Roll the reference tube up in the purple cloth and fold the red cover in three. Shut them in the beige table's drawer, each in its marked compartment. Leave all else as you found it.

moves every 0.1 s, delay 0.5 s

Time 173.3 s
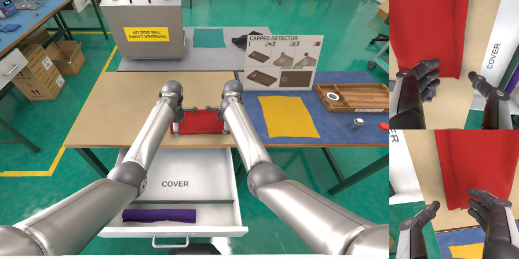C552 R537670386499600508500492600056t500462645i523536647m500535647r477536647e549612293 L481668386500600507501507400057t500538645i523464647m500464647r477464646e458611294 E500552

hold
hold
R500501501501501500500t500504500i500497500m500496500r500497500 L499501500501501500500t500497501i500503500m500504500r500503500
R500501502t500505500i500495500m500495500r500495500 L499501501t500495500i500505500m500505500r500505500
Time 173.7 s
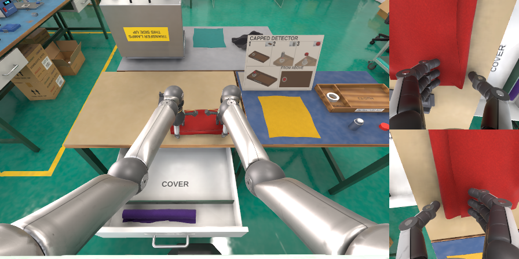C552 R537677386499600507499493600056t500462645i523536647m500535647r477536647e547611294 L481674387500600507502507400057t500538645i523464647m500464647r477464646e459609295 E500552

R500501502m500495500 L499502502t500495500i500505500m500505500
R500501503i500495500m500494500r500495500 L499502503i500505500m500505500r500505500
R500501504t500505500i500495500m500494500r500495500 L499502503i500505500m500506500r500505500
R500501504t500505500i500495500m500494500r500495500 L499502504i500505500m500506500r500505500
